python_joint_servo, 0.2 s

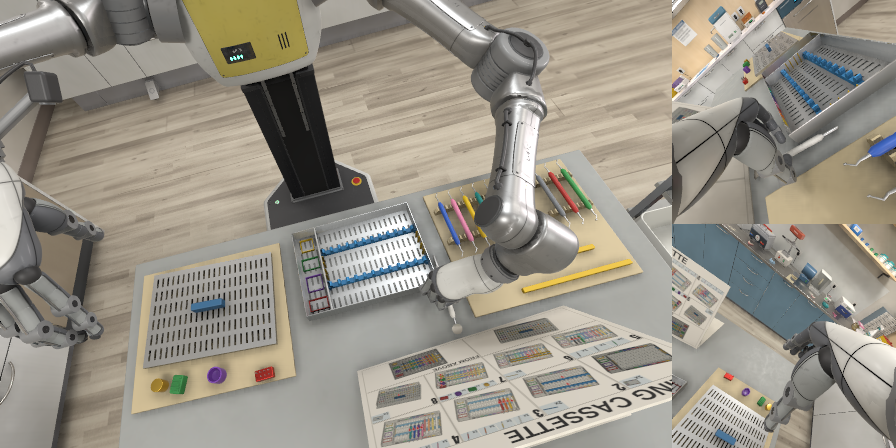R joints 92 64 -59 87 -102 85 -137, 680 -207 395, 0 0 -100, 100 0 0, 104, tips 9 -10 133, 25 112 135, 7 113 135, -11 113 131. L joints 55 47 -48 74 102 -74 -65, 695 252 20, 0 0 -100, 2 100 0, 9, tips 17 -33 122, 18 -69 124, 7 -47 80, -11 -43 72. Torso joints 749. Base. Camera 882 85 721, -50 -2 -87, 21 97 -15
right.servo_j([1.612, 1.120, -1.023, 1.525, -1.788, 1.476, -2.383])
right.gripper.move(0.104)
right.move_thumb(0.009, -0.010, 0.133)
right.move_index(0.025, 0.112, 0.135)
right.move_middle(0.007, 0.113, 0.135)
right.move_ring(-0.011, 0.113, 0.131)
left.servo_j([0.954, 0.825, -0.833, 1.284, 1.786, -1.295, -1.131])
left.gripper.move(0.009)
left.move_thumb(0.017, -0.033, 0.122)
left.move_index(0.018, -0.069, 0.124)
left.move_middle(0.007, -0.047, 0.080)
left.move_ring(-0.011, -0.043, 0.072)
torso.move(0.749)
base.move(0.000, 0.000, 0.000)

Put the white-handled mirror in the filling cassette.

left.servo_j([0.948, 0.818, -0.835, 1.276, 1.780, -1.289, -1.138])
left.move_thumb(0.016, -0.033, 0.122)
